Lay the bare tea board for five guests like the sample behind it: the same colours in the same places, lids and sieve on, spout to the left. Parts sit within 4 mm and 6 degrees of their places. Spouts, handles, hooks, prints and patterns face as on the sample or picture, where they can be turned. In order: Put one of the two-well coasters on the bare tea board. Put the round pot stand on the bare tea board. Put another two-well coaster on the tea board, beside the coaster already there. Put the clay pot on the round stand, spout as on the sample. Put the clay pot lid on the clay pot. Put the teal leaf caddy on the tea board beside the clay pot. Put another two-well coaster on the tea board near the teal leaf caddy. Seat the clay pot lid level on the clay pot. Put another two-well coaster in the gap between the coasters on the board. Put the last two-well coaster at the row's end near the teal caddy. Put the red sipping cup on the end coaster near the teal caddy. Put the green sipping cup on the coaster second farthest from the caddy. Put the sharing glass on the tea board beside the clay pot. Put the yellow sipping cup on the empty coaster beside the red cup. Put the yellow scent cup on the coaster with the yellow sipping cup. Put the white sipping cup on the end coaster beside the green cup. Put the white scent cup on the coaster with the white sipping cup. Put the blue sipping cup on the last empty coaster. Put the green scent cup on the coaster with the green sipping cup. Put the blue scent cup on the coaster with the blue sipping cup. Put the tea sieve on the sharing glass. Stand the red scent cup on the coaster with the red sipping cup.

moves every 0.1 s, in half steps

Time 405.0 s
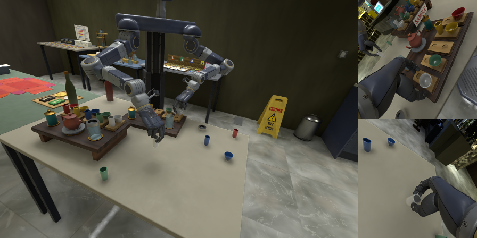C529 R483607401500600499579499439021t515529624i524565625m506565625r490542556l478541551e396551458 L513615489500600500577500564062t515492624i524416625m507415625r490459562l478460556e591553556

R526468593502478499500e480496508 L552482426498468501500r500500503l500500503
R527470590500478500500e485494506 L561490414500464500500r500500502l500500502
R527470590500476500500 L560494412500464500500
R527472590503476501500 L560496412500464500500r500500502e494506468
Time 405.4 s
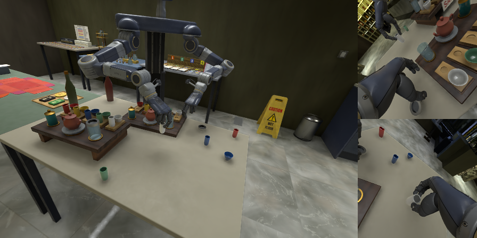C529 R489600421500600499589499454021t515529624i524565625m506565625r490543556l478542550e392550460 L526613470500600501557500582063t515492624i524415625m507415625r490459564l478461558e590554552

R525472591503478501500 L561498414500464500500r500500502l501500501e492506464
R526474593500478500500 L561498414497464499500r500501501e491506461
R526476593500478500500 L560498412497464499500r500501501e489504455
R526478593502478499500 L560498412497464499500e487502449
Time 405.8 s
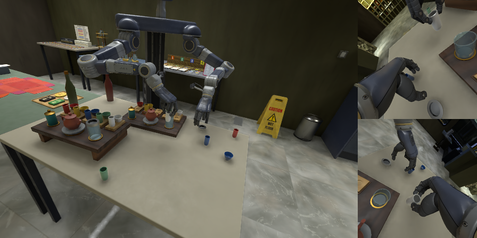C529 R494595441500600499595500469021t515529624i524565625m506565625r490543556l478542550e392549460 L540612450500600500532500595063t515492624i524415625m507415625r490460566l479461559e588555544

R526482593502478499500 L561500414499462498500e483500446
R528488594502478499500 L561502414499462498500e480498443
R527494597500476500500 L560502412497464499500e478494440
R527502595500478500500 L562504411497464499500e473492436
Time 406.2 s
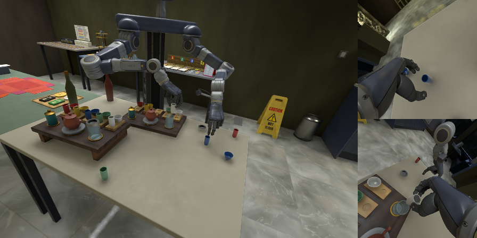C529 R500593462500600499599500487021t515529624i524565625m506565625r490543556l478542550e396549458 L553613430499600500504500600063t515492624i524415625m507415625r490460566l479461559e584554531

R526512593500478500500 L563506413499464498500e467490431
R523532586502478499500 L561508414499464498500e460486425
R520548574502478499500 L557512415497464499500e450486423
R514558552500480500500 L553518421497468499500e440488425
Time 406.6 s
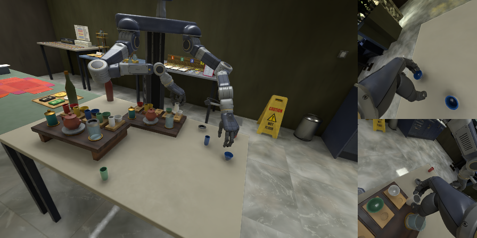C529 R505600478500600500600500501021t515529624i524565625m506565625r490543556l478542550e404554457 L565615413499600501480499598063t515492624i524415625m507415625r490460566l479461559e575551515

R508562531500484500500 L545524433499472498500e430490426
R502552516502490499500 L530528456499480496500
R498538507499494498500 L516526476497488497500
R499520503 L508516493
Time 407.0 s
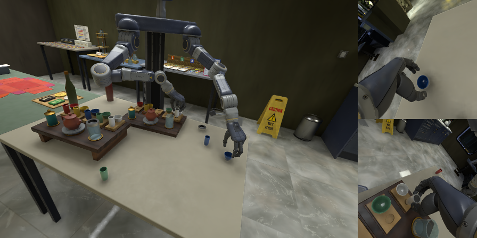C529 R506612482500600500599500510021t515529624i524565625m506565625r490543556l478542550e405558459 L573622402499600500464500593063t515492624i524415625m507415625r490460566l479461559e563550504

R500504504500498500500t500508498i500496499m500496498
hold
hold
L499500503
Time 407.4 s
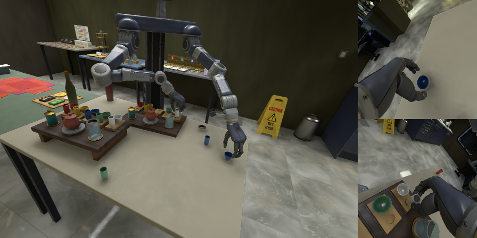C529 R506612482500600500599500511021t515528624i524565625m506565625r490543556l478542550e405559459 L573622402500600500464500593063t515492624i524415625m507415625r490460566l479461559e562551503

hold
R500498500
R500500500
R498500501
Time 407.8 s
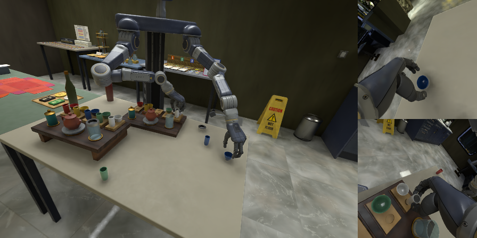C529 R506612482500600500599500511021t515528624i524565625m506565625r490543556l478542550e405558459 L573623402500600500464500593063t515492624i524415625m507415625r490460566l479461559e562551503

hold
hold
hold
R501500502 L500516504t500491500i500508500m500508500
R503502503499500498500 L500532504t500488500i500512500m500512500
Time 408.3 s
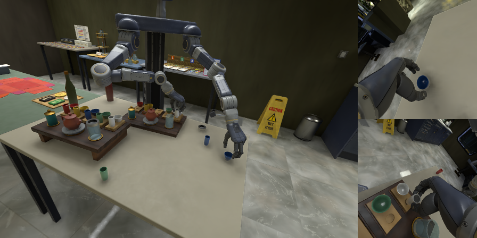C529 R506612482500600500599500511021t515528624i524565625m506565625r490543556l478542550e405559459 L573624402500600500464500593059t515490624i524417625m507417625r490460566l479461559e561551503

L498530505t500488500i500512500m500512500
R499504503 L497516503t500490500i500505500m500505500
R499508503 Lt500502500i500505500
R499510503 Lt500498499i499502499m500502499r500500499
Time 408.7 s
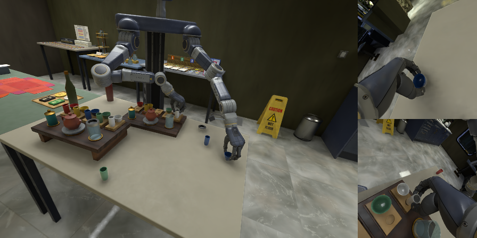C529 R507613482501600500599499511021t515528624i524565625m506565625r490543556l478542550e405559460 L573628402500600500464500593039t515481625i524427626m507427626r490460566l479461559e558553502

R500510500 Lt501492498i499504499m499505498r500500497l500500498
R500508500 Lt501488498i499504499m499506498
R499504503 Lt501492499i500503500m500504500r500500497l500500497
Lt501491499i500504500m500504500r500500497
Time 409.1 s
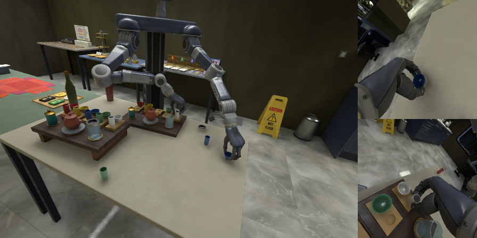C529 R507616482501600500599499511021t515528624i524565625m506565625r490543556l478542550e405560460 L573629402500600500464500593038t515480624i524428625m506428625r490460563l479460557e558553501

Lt501489498i500505499m500505499r500500497l501499498
Lt500488498i499506499m500506498r500500497l501499498
Rt501506499i499497500m499497500 L497496503r500500497l500499498
Rt500502500i500499500m500499500 L496478506500502500500t501486498i499508499m500507499l500500498
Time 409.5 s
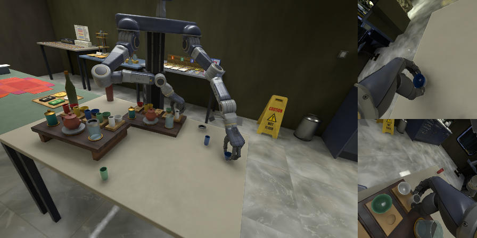C529 R507616482501600500599499511022t515528624i524565625m506565625r490543556l478542550e405560460 L573628402500600500464500593037t515480624i524428625m506428625r491460559l479459554e558553502

Rt500499500i500501500m500501500 L496456512500506500500r499499498l500500498
Rt500498500i500502500m501502500 L488444530500512500500
R501496502t500497500i500503500m500503500 L479444549500520500500e570492552
R501480502500504500500t500496500i500504500m500504500 L469450564502524499500t501486497r500499499l500499499e565494562
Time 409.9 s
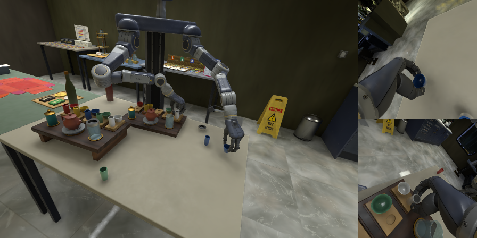C529 R507615482501600500599499511027t515526624i524567625m507567625r490543556l478542550e405560460 L570618408500600500473501596037t515480624i524429626m506428626r490459558l479459552e571551510

R499458503500508500500t500490500i500510500m500511500r500498504l500498504 L462458573503526501500e556500566
R483450479501518502500t500491500i500509500r500499504l500499503 L458466579501526502500e547506565
R463452444499528503500i500507500r500498507l501498505 L456472580501528502500m500507497r500499499l500500499e540506564
R453466424500534500500t500497500r500499504 L452476579501528502500e532504558
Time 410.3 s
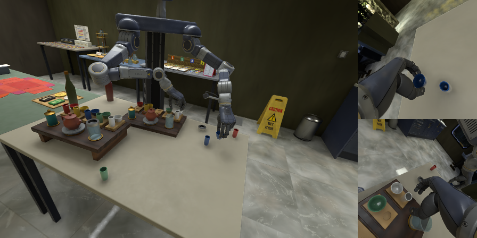C529 R503606476500600500600500498046t515516624i524577625m507578625r490541561l478540554e400557460 L562610424500600500493500600037t515480624i524429626m506429626r490458557l478458551e582552526

R449480419500536500500r500500503l500500502 L449478578502528499500e526504554
R449488419500536500500r500500502l500500502 L446480577502528499500e520504550
R449494419500536500500r500500502 L446484577501528502500e516502547
R450498417499536503500r500500502l500500502 L446486575501528502500e515500544
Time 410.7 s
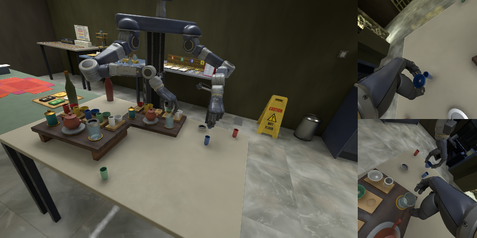C529 R494603460501600500596499474048t515515624i524578625m507578625r490541564l478540557e388555465 L552606439501600500511500599037t515480624i524429626m506429625r490458556l478458551e588553538

R450500417499536503500r500500502 L443486574501528502500e511500539
R451502418500536500500l501500501 L441488573503528501500e509500535
R451504420500534500500i499500500 L438488572502528499500e507498529
R451504418498534501500 L437490570500528500500e506498526
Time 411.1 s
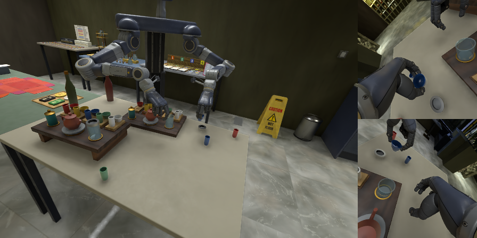C529 R481603439500600500584500445048t515515624i524578625m507578625r490541566l479540559e382555470 L538603457501600500534500594037t515480624i524429626m506429625r490458556l478458551e590553547

R451506418498536501500l500500501 L436490568501528502500e504498520
R451508420500536500500 L434492567503528501500e503498512
R451508418500536500500 L433492565502526499500e502498506
R451508418498536501500 L431494564500526500500
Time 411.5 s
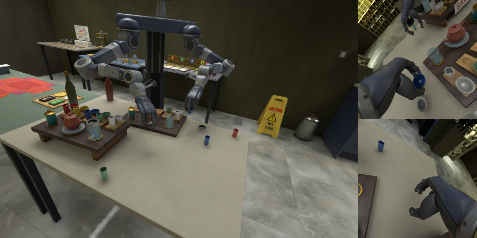C529 R470605420500600501566500424048t515515624i523579625m507578625r490541566l479540560e380556472 L524602472501600500553500585037t515480624i524429626m506429625r490458556l478458551e590553551

R451508420498536501500e506500493 L430494562501528502500
R451508420498536501500e507498491 L429496560501528502500
R451508418498536501500e512498487 L427498559500528500500
R451508420500536500500e518498484 L426502557500526500500
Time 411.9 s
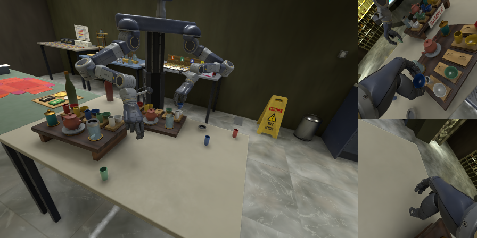C529 R459607402500600500542500409048t515515624i523579625m507578625r490541566l479540560e382556470 L508601485500600500570500572037t515480624i524429626m506429625r490458556l478458551e589554548

R451510420498534501500e521498483 L424504553500526500500
R451510420498534501500e526496479 L424506552501526502500
R451512420498536501500e531494475 L424512552501528502500
R451512420498536501500e536492471 L424520547500526500500
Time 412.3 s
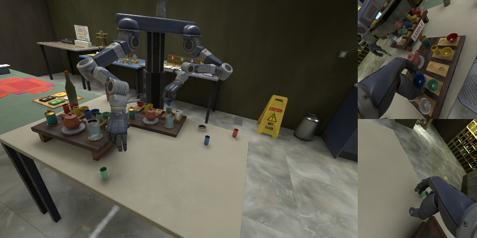C529 R450609386500600500520501402048t515515624i523579625m507578625r490541566l479540560e388555465 L493602495500600500581500558037t515480624i524429626m506429625r490458556l478458551e585559539

R451514420498536501500e541490469 L427528544500526500500
R456516427498534501500e546490469 L439536537500524500500
R462516437498528501500e547490471 L455542526500520500500
R473518453498520501500 L472542517500514500500
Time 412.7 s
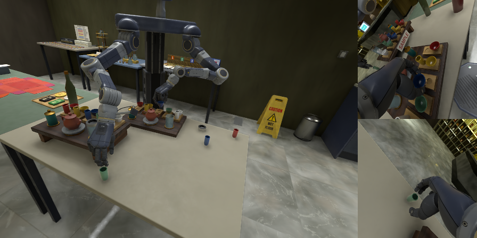C529 R438614367500600501491501400048t515515624i523579625m507578625r490541566l479540560e397552459 L477611504501600500592499540037t515480624i524429626m506429625r490458556l478458551e577565531

R482520471498514501500 L489536511501508502500
R491514488498508501500 L498522505501504502500
R497504499
L499500503498500501500
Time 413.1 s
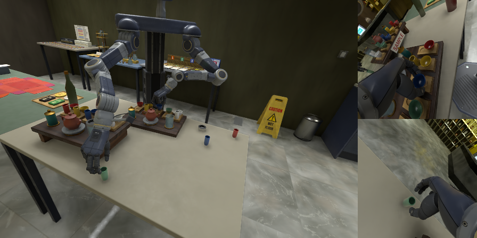C529 R436617362500600500484500401048t515515624i523579625m507578625r490541566l479540560e401552457 L475616505500600501593500536037t515480624i524429626m506429625r490458556l478458551e576566531

hold
hold
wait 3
R503498503
Lm500506499r500499500
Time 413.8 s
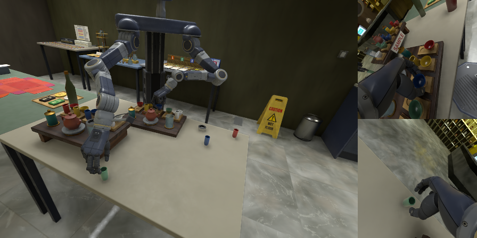C529 R436617362500600500484500401048t515515624i523579625m507578625r490541566l479540560e401552457 L475616505500600500593500536037t515480624i524429626m506429625r490458556l478458551e576567531

hold
hold
R500518504t500506500i500494500m500494500 L503500501
R499538503t500512500i500488500m500488500 L503504501
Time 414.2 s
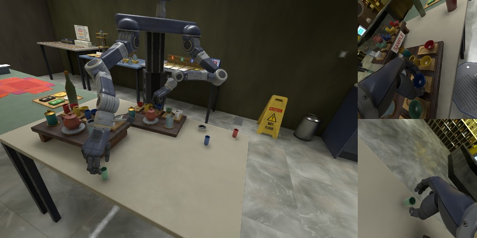C529 R436619362500600500484500401046t515516624i523577625m507577625r490541566l479540560e402553457 L475616504500600500593500536037t515480624i524429626m506428626r490457556l478458551e576566531

R501534502t500512500i500488500m500488500 L503508501
R501518502t500511500i500489500m500489500 L501510502
Rt500503500i500495500m500495500 L501510504
Rt500499500i500499500m500499500 L500508504
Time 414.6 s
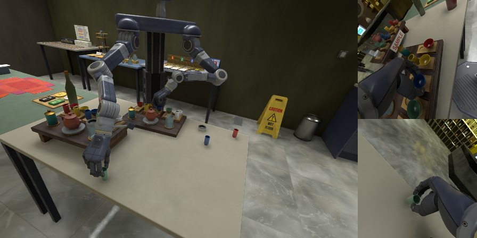C529 R436624362500600500484500401023t515527625i524565626m507564626r490541566l479540560e404555457 L476619504500600500593500536037t515480624i524429626m506428626r490457556l478458551e576567532

Rt501506498i500498499m499498498r500500499l500500499 L499506503
Rt502512497i499496499m499496498r500500497l500500497
Rt502514496i499494498m500494497l501500497
Rm500494498r500500497
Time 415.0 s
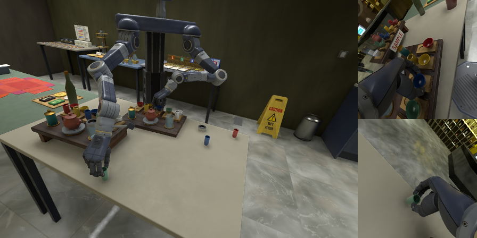C529 R436624362500600500484500401021t515528624i523565626m506564625r490541564l479540557e404555457 L475620504500600500593500536037t515480624i524429626m506428626r490457556l478458551e576567532

R500496504t501513497i499492498m500493498r500500497l501501498 Lt500490498i499506498m500505498
R506480515500496500500r500500497l500500498 Lt500496500i500502500m500502500
R512464532500490500500r500500497l500500498 Lt500501500i500499500m500499500
R523458558499480498500r500500497l500500498e445500524 Lt500502500i500498500m500497500
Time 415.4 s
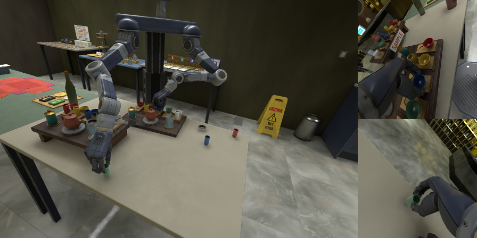C529 R437621365500600500488500401021t515528624i523564625m506563625r490541560l479540555e400555459 L476620504500600500593500536039t515481624i524428626m506428626r490457556l478458551e576567532

R531462580501470497500e436504534 L501498502t500503500i500496500m500496500
R538466590502464499500r500501497l500501498e442508538 L501496502t500503500i500496500m500496500
R538468592500462500500e451506534 L501490502t500506500i500492500m500493500r500501502l500501504
R540470590500464500500 L501474502500496500500t500503500i500494500m500495500r500502506l500501503
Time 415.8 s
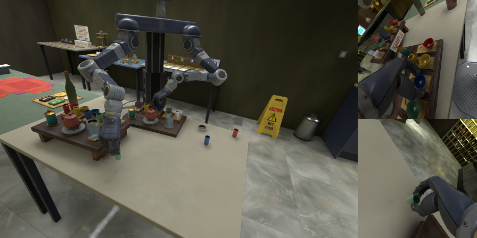C529 R445613384500600499513499401021t515528624i523564625m506563625r490541557l479541552e386556467 L476619504500600500593500536048t515486624i524423626m506422626r490457557l478459552e576567532

R540472590502464499500r499501499l500501499 L506456498500490500500r500501504l501502506
R540470592502464499500 L526448479500482500500l501500503
R538470592503464501500e470492522 L549448455500472500500r500500502l500500503
R540472592503462501500e472488517 L563458441500468500500l500500502
